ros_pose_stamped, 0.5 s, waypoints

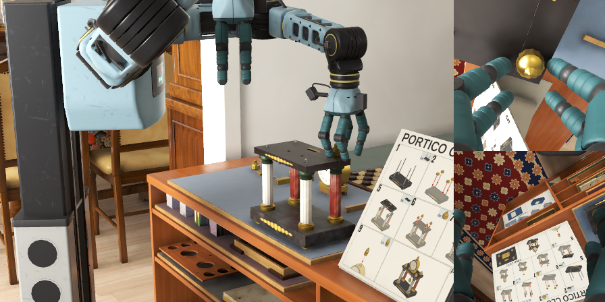R 268 -232 424, 0 0 -100, 0 100 0, 112, tips 19 -66 131, 19 66 131, -19 66 131, -19 -66 131. L 490 59 209, 0 0 -100, 64 77 0, 32, tips 18 24 131, 19 -24 131, -19 -24 131, -19 24 131. Base. Camera 276 -1463 603, -2 97 -25, 100 1 -2
right_pose: {position: {x: 0.2685, y: -0.2321, z: 0.4238}, orientation: {x: 0.000, y: -1.000, z: 0.000, w: 0.001}}
right_gripper: {position: 0.1117}
right_thumb: {thumb_x: 0.0186, thumb_y: -0.0659, thumb_z: 0.1311}
right_index: {index_x: 0.0186, index_y: 0.0657, index_z: 0.1312}
right_middle: {middle_x: -0.0186, middle_y: 0.0657, middle_z: 0.1312}
right_ring: {ring_x: -0.0186, ring_y: -0.0657, ring_z: 0.1312}
left_pose: {position: {x: 0.4903, y: 0.0586, z: 0.2094}, orientation: {x: 0.342, y: 0.940, z: 0.000, w: 0.002}}
left_gripper: {position: 0.0316}
left_thumb: {thumb_x: 0.0183, thumb_y: 0.0237, thumb_z: 0.1314}
left_index: {index_x: 0.0186, index_y: -0.0241, index_z: 0.1310}
left_middle: {middle_x: -0.0186, middle_y: -0.0240, middle_z: 0.1311}
left_ring: {ring_x: -0.0186, ring_y: 0.0241, ring_z: 0.1312}
base: {forward: 0.0000, left: 0.0000, turn_left: 0.000}

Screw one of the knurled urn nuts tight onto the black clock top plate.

left_pose: {position: {x: 0.4939, y: 0.0760, z: 0.2093}, orientation: {x: -0.128, y: 0.992, z: 0.002, w: 0.001}}
left_gripper: {position: 0.0317}
left_thumb: {thumb_x: 0.0183, thumb_y: 0.0236, thumb_z: 0.1314}
left_index: {index_x: 0.0186, index_y: -0.0247, index_z: 0.1309}
left_middle: {middle_x: -0.0186, middle_y: -0.0239, middle_z: 0.1312}
left_ring: {ring_x: -0.0186, ring_y: 0.0238, ring_z: 0.1312}
base: {forward: -0.0001, left: -0.0001, turn_left: 0.000}
